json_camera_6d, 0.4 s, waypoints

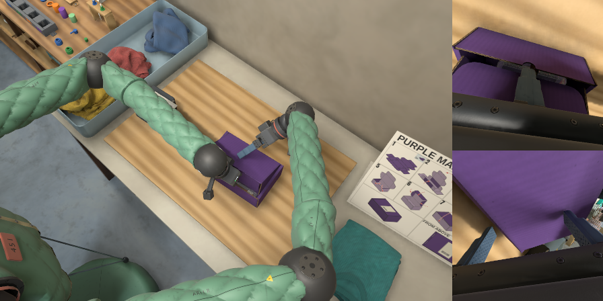R 77 -3 1131, -69 48 53, -47 26 -84, 110. L 10 84 1093, 24 27 93, -81 -47 35, 0. Base. Camera 1108, -1 -48 -88
{"right": {"position": [0.077, -0.003, 1.131], "rotation": [0.547, 0.836, -0.046, -0.469, 0.261, -0.844], "gripper": 0.110}, "left": {"position": [0.010, 0.084, 1.093], "rotation": [-0.533, 0.839, -0.105, -0.810, -0.471, 0.349], "gripper": 0.000}, "base": [0.000, 0.000, 0.000]}

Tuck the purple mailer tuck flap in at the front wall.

{"right": {"position": [0.070, 0.013, 1.139], "rotation": [0.619, 0.783, 0.058, -0.543, 0.481, -0.688], "gripper": 0.110}, "left": {"position": [-0.012, 0.092, 1.047], "rotation": [-0.532, 0.840, -0.103, -0.810, -0.470, 0.350], "gripper": 0.000}, "base": [0.000, 0.000, 0.000]}
